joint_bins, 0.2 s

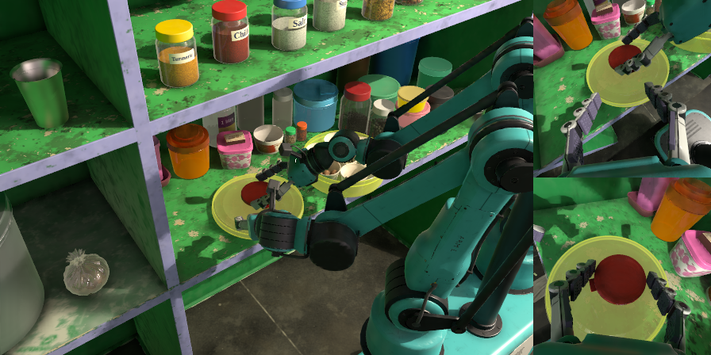R joints -34 18 140 18 40 156, 514 209 46, 52 59 -61, 75 -66 0, 93. L joints 43 -11 135 49 72 -76, 405 279 72, 71 -32 -63, -41 -91 -1, 82. Torso joints 12. Camera -295 745 905, 63 -44 -64, -57 -82 -1

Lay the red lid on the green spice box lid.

127 133 133 129 128 128 176 133 129 128 129 133 124 180 128
